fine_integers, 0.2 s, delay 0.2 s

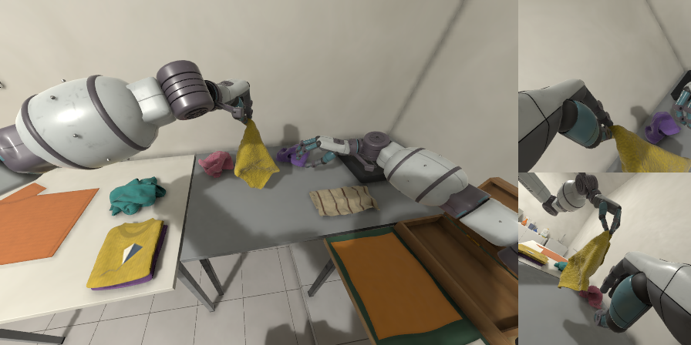R 737 -298 974, 26 62 -74, 27 69 67, 36, tips 22 30 153, 30 86 155, 6 87 155. L 755 -63 1173, 44 -25 -86, -74 44 -50, 0, tips 22 -49 153, 32 -66 156, 7 -55 152. Base. Head -10 42. Camera 212 -15 1415, 73 -13 -67, -17 -98 0
73657,-29810,97428,5339,27537,10606,3634,2158,2964,15314,2952,8609,15451,575,8667,15463,75481,-6284,117334,-13863,24312,-6520,0,2173,-4887,15320,3183,-6568,15575,694,-5482,15172,0,0,0,-1747,7345

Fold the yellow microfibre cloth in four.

73654,-29808,97425,5338,27537,10606,3599,2182,2976,15312,2952,8551,15450,571,8649,15466,75477,-6285,117345,-13861,24313,-6525,0,2624,-8302,13774,2778,-3885,14278,672,-4890,14861,-7,0,0,-1757,7346
